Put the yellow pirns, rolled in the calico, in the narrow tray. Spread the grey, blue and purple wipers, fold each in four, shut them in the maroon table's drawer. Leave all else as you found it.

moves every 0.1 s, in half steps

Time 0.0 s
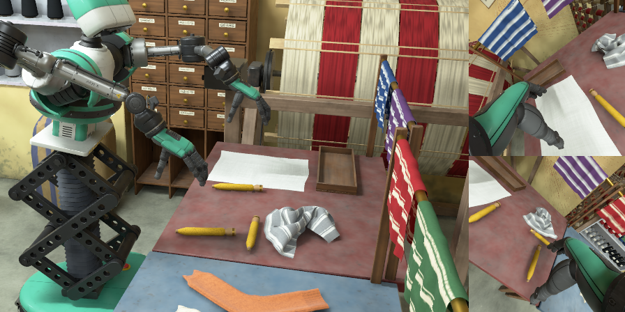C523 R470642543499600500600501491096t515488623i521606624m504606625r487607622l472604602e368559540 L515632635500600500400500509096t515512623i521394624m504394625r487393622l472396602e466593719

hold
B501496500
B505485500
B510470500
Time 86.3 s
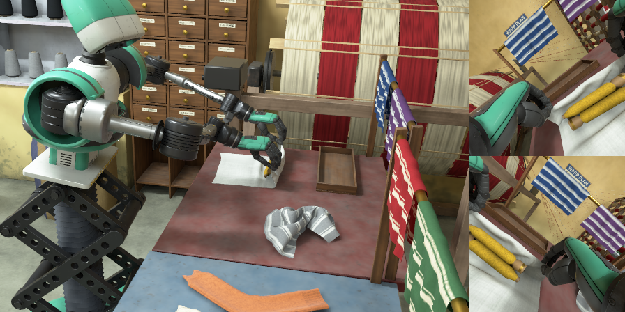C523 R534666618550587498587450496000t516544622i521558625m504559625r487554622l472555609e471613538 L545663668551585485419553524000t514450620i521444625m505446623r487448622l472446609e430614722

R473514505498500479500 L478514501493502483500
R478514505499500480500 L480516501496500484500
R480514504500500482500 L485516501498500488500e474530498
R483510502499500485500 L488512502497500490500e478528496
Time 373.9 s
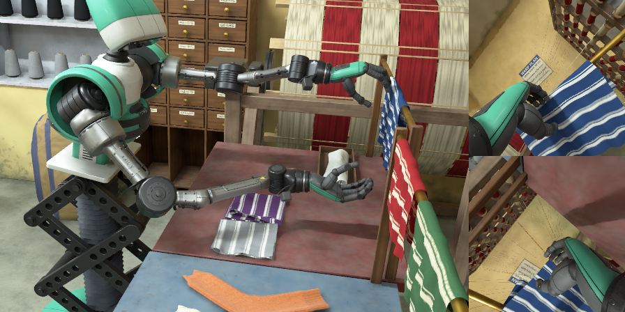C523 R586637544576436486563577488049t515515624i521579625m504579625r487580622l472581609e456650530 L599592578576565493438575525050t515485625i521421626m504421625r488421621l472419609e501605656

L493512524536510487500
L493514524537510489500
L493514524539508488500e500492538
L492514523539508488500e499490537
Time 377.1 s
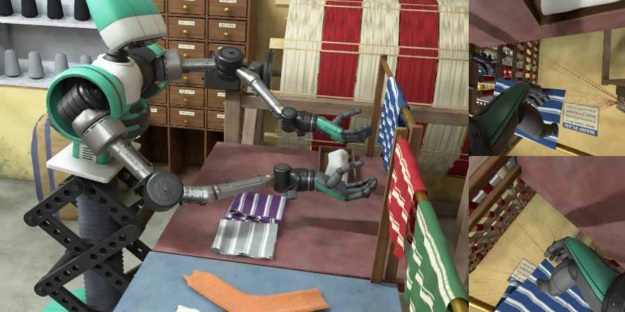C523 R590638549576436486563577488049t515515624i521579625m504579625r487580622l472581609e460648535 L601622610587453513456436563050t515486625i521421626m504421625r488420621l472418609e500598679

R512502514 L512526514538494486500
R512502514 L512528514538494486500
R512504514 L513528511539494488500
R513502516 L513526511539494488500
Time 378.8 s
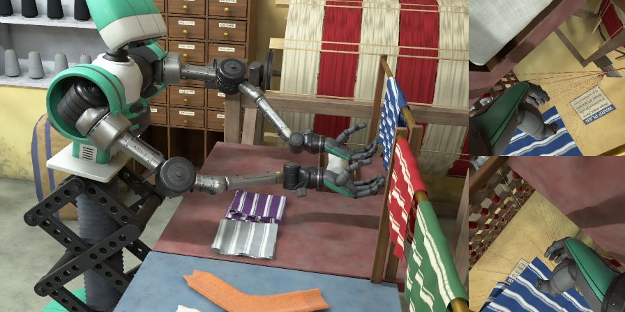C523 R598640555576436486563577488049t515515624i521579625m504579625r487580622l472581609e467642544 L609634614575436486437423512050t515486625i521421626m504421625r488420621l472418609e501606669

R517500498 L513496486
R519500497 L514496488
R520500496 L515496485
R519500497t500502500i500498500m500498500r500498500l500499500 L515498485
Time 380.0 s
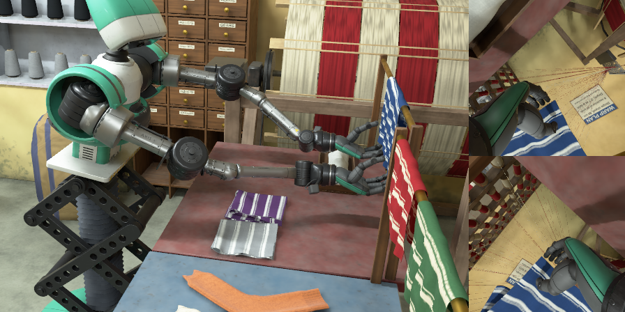C523 R605636553575436486563577488045t515516624i521577625m504577625r487578622l472580609e474631549 L615630608575436486437423512045t515483625i521423626m504423625r488422621l472420609e501609661

R500494500t500503500i500499500m500499500l500497500 L498494501t500496499i500503499m500501500
Rt500508499i500497500m500498500r500495500l500495500 Lt500498500i500503500m500502500l500503500
R500496500t500504500i500496500m500496500 L498496501t500499500m499500500r500504500l500503500
R500496500i500498500m500499500r500495500l500495500 L500496500t500495500i500503500m500501500r500506500l500505500
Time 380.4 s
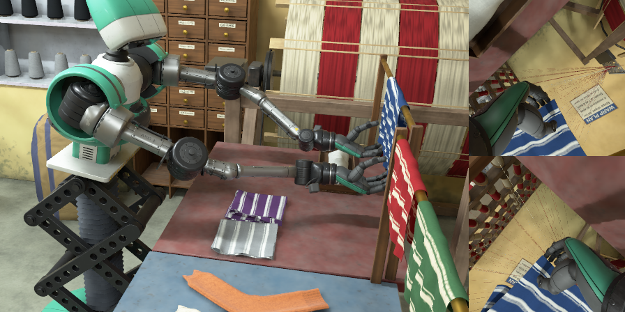C523 R605636553575436486563577488037t515522624i521574625m504575625r487574622l472576609e474631549 L615629608575436486437423512041t515481624i521426625m504425625r488425622l472423609e501608661

R498494501m500499500r500498500l500498500 Lt500496500i500504500m500504500r500504500
Rt500503500i500496500m500496500r500495500l500495500 L500496500t500496500i500506500r500505500l500506500
R499496498 Lt500496500i500505500m500505500r500504500
R500496500t500504500m500496500r500495500l501495500 L500496500t500496500i500505500m500504500r500505500l501505500
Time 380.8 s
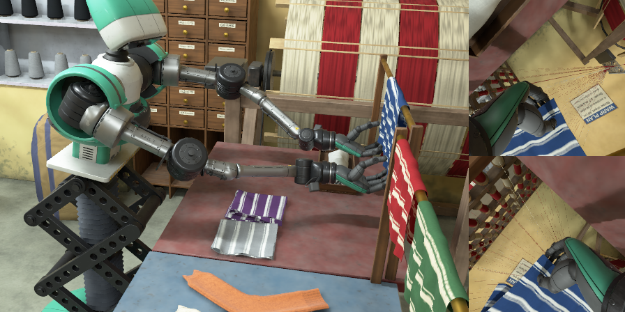C523 R605635553575436486563577488032t515524624i521570625m504571625r487569622l472571609e474632549 L615628608575436486437423512031t515476624i521432626m504429625r488431622l472430609e501608661

Rt500503500i500496500m500496500r500496500l501496500 L500496500t500496500i500504500m500504500r500504500
R498496501t500503500i500496500m500496500r500495500l500495500 Lt500496500i500505500m500504500r500505500l500505500
R498496501t500503500m500496500l500496500 L498496501t500496500m500504500
R500496500t500504500i500496500m500496500r500495500l500495500 L498496501t500496500i500505500m500504500r500505500l500504500
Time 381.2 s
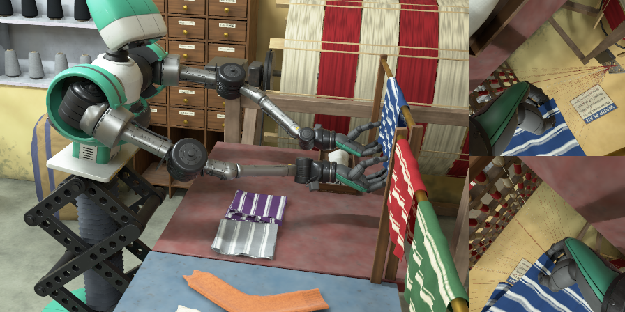C523 R605634553575436486563577488024t515527624i521566625m504566625r487563622l472566609e474632548 L615628608575436486437423512021t515471624i521437625m504434625r488437622l472435609e501608662

R500496500i500496500m500496500l500496500 L498494501t500496500m500504500l500503500
Rt500506500i500496500m500496500r500495500l500495500 Lt500496500i500505500m500504500r500505500l500504500
R498496501t500504500i500496500m500495500l500496500 L500496500t500496500m500505500l500504500
Rt500504500i500496500m500495500 Lt500495500m500505500
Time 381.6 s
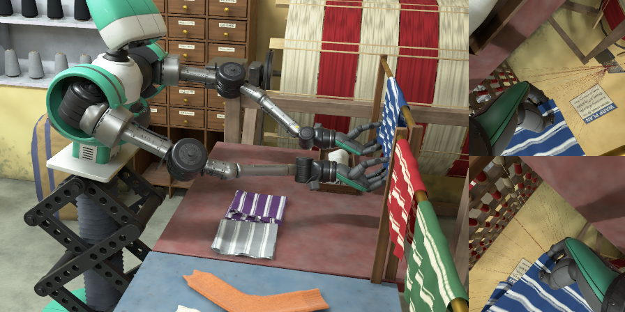C523 R605634553575436486563577488013t515533624i521561625m504561625r487558622l472560609e474632548 L615627608575436486437423512011t515467624i521442626m504439625r488442622l472439609e501607662

Rt500504500i500496500m500496500 Lm500505500
Rt500502500i500498500m500499500r500499500 Lt500496499i500503499m500500499r500505500l500505500
Rt500504499i500498500m500499500r500496500l500497500 Lt500493497i500506498m500501499r500506500l500506500
Rt500508498i500496499m500498500r500495500l500496500 Lt501491497i500507498m500501499
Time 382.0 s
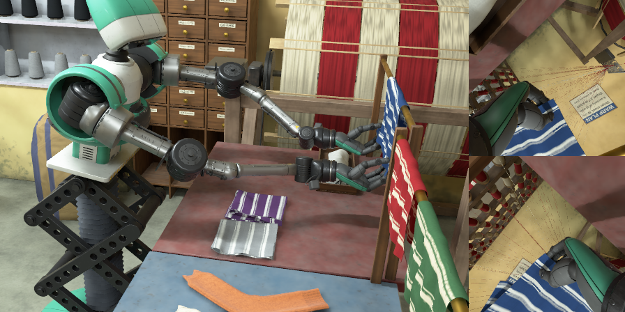C523 R605634553575436486563577488007t516536624i521558625m504558625r487556622l472558609e474632548 L615627608575436486437423512003t515461623i521446625m504442624r488446622l472444609e501607662

Rt501510497i500495498m500497499
Rt501509497i500495498m500497499l500498500 Lt501493498i500505499
Rr500499500l500498500 Lm500501500
hold
Lt501493498i499505498m500501500r500501500l500501500
Rm500499500 Li499506498
Lm500501500
hold
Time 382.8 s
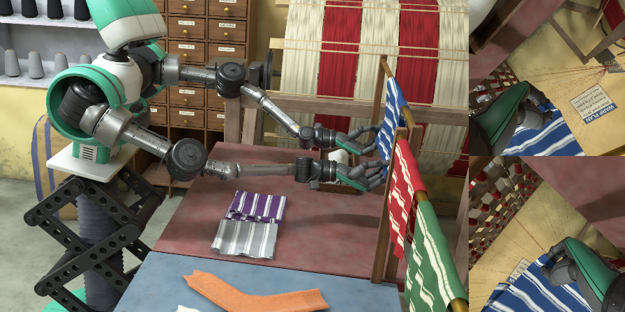C523 R605634553575436486563577488000t516542622i521555624m504554624r487552622l472554609e474632548 L615627608575436486437423512000t515459623i521447625m504445624r488450622l472448609e501607662

Lt501492497m500501500r500501500
Ll500501500
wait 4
R496496500 L496496500
R491494500 L489496501
R480490501501500502500 L480492506501498502500
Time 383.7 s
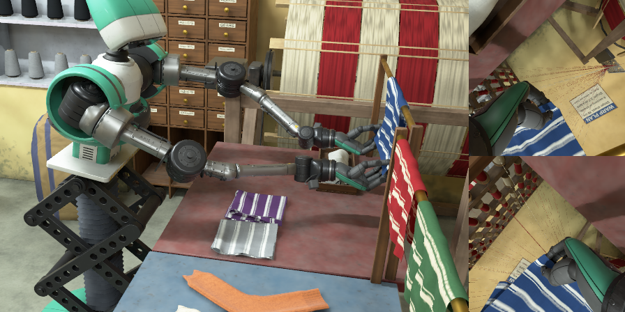C523 R604633554575436486563577488000t516542622i521555624m504554624r487552622l472554609e473633547 L614627608575436486437423512000t515459623i521447625m504445624r488450622l472448609e501607663

R472486503 L472490508502498504500
R464480505501500502500 L464484508500500504500
R458476506500500504500 L457484509500500504500
R452472508500500504500 L452480512500500504500
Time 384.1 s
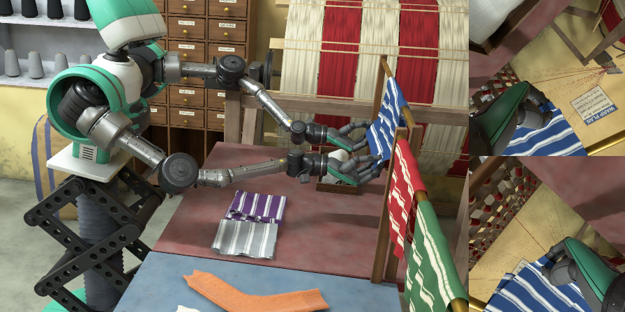C523 R598630555577438485561578488000t516542622i521555624m504554624r487552622l472554609e468640540 L607625610577438486439421512000t515459623i521447625m504445624r488450622l472448609e501602671

R450470509500500504500 L449478511501500506500
R450468509500500504500 L449470511502500508500e491460546
R448464509501500506500 L449466511502500508500e489456542
R448458509502500508500 L450458513501500511500
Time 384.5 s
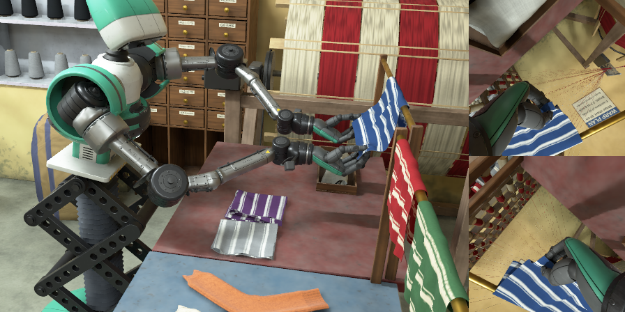C523 R588624556580441485557581489000t516542622i521555624m504554624r487552622l472554609e462644533 L597619612581443485444418511000t515459623i521447625m504445624r488450622l472448609e499594681

R450454509503500510500 L452454512502500512500
R453446509502500512500 L456444510503500514500
R452442508503502514500 L456442512503498514500
R454438507503502514500 L458440511501498515500
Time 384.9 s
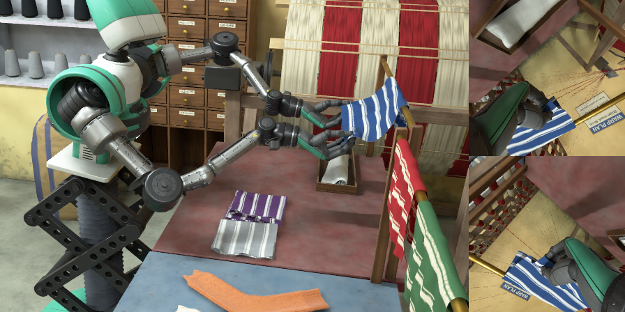C523 R578614558585449485550586491000t516542622i521555624m504554624r487552622l472554609e461643527 L588610615586451484452413509000t515458623i521447625m504445624r488450622l472448609e495585690

R455436506504500516500 L460440510502500517500
R458436506504500516500 L464438508502500517500
R460434506504502516500 L466436509502500517500
R464434505503502519500 L468438508503500519500e474452514
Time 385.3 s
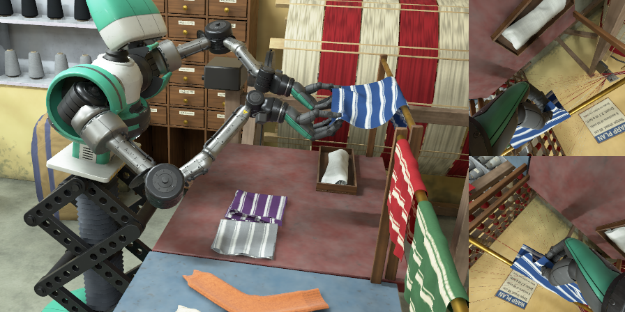C523 R569603559590460484540592493000t516542622i521555624m504554624r487552622l472554609e463639525 L580598616591462483463408507000t515458623i521447625m504445624r488450622l472449609e490577696

R468432504503502519500 L472436508503500519500e473452512
R471432504505502518500 L475436504503498519500
R473434505506500520500 L478436505503498519500
R477436503504500520500 L480440506503500519500
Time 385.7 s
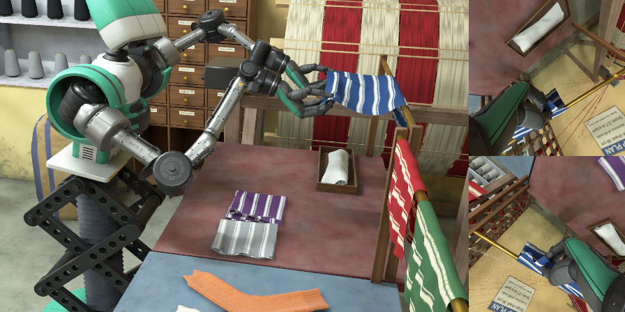C523 R563590560595473482527596495000t516543622i521555624m504554624r487552622l472554609e469631527 L575586618595475482475403505000t514458623i521447625m504445624r488450622l472449609e485568697

R479438502503500519500 L480442506502500517500
R477442503503502519500 L478448505502500517500
R473448505504500516500e523444508 L475452504501500515500
R471454504503500514500e516444496 L473460505503500514500
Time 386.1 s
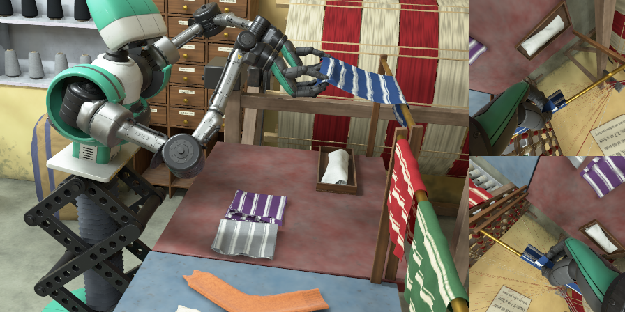C523 R559579561597486482514599497000t516543622i521555624m504554625r487552622l472554609e474620530 L570576619597486481487401503000t514458623i521447625m504445624r488450622l472449609e482563698

R471464504502500512500e512454496 L472466506502498512500
R471472504501502511500e510468502 L471476504501498511500
R471478504502500508500e505472497 L472480506501500506500
R473484505502500508500e502474492 L476486506501500506500
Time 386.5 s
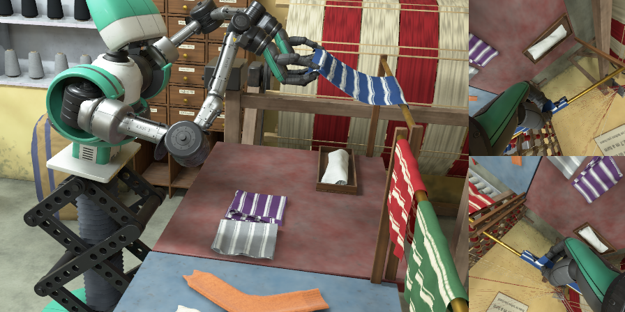C523 R553573562598493482507600498000t516543622i521555624m504554625r487552622l472554609e476613529 L564571620598494482494400501000t514458623i521447625m504445624r488450622l472449609e479561699

R477486503e500476491 L480486504
R485492501502500504500e500486496 L487492500502500504500
R491494500501500502500 L491494500501500502500
hold
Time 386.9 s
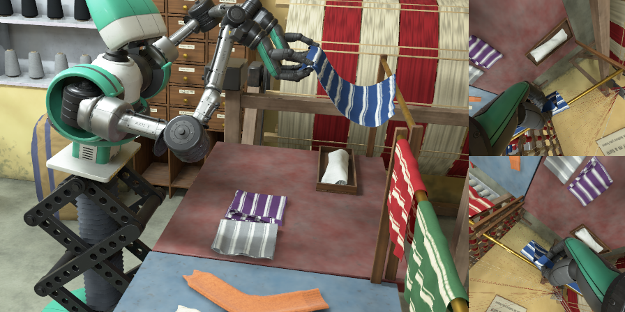C523 R549571563598496482504600499000t516543622i521555624m504554625r487552622l472554609e476609528 L561569620598496482496400501000t514458623i521447625m504445624r488450622l472449609e478560700

hold
hold
hold
hold
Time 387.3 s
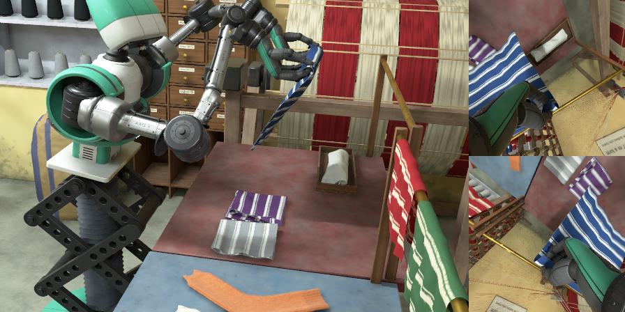C523 R549571563598496482504600499000t516543622i521555624m504554625r487552622l472554609e476609528 L561569621598496482496400501000t514458623i521447625m504445624r488450622l472449609e478560700

hold
hold
hold
hold
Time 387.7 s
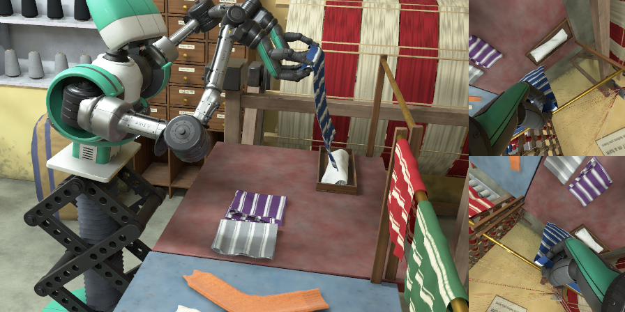C523 R549571563598496482504600499000t516543622i521555624m504554625r487552622l472554609e476609528 L561569621598496482496400501000t514458623i521447625m504445624r488450622l472449609e478560700

hold
hold
hold
hold
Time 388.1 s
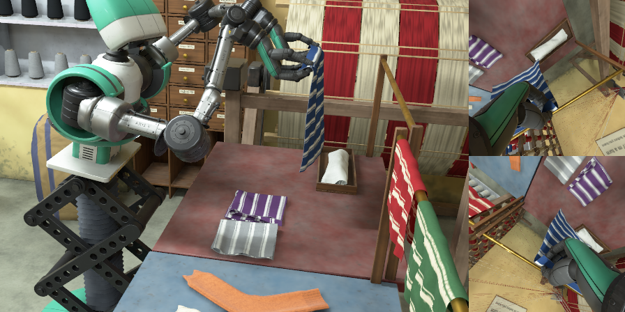C523 R549571563598496482504600499000t516543622i521555624m504554625r487552622l472554609e476609528 L561569621598496482496400501000t514458623i521447625m504445624r488450622l472449609e478560700

B495502502
B485506506
B471511512
B458515518
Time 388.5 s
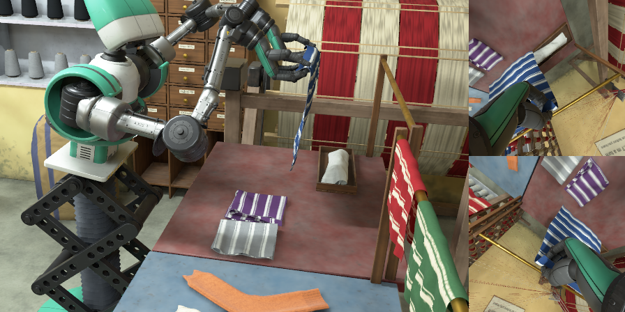C523 R546573567599497483503600500000t516543622i521555624m504554625r487552622l472554609e472609532 L558570625599497483497400500000t514458623i521447625m504445624r488450622l472449609e471560704

B448518522
B442520524
B441520525
B444519524
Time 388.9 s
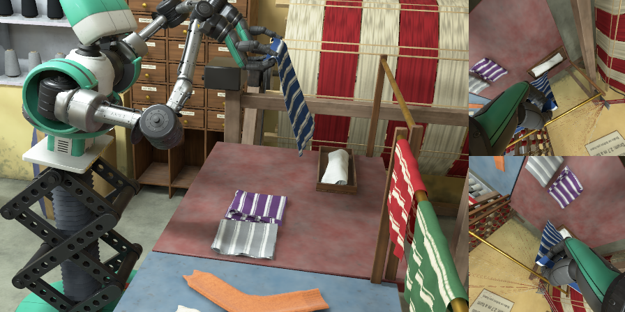C523 R526571589599496490504600499000t516543622i521555624m504554625r487552622l472554609e457609548 L534569648599496490496400501000t514458623i521447625m504445624r488450622l472449609e444560720

B450517521
B460514516
B473510511
hold
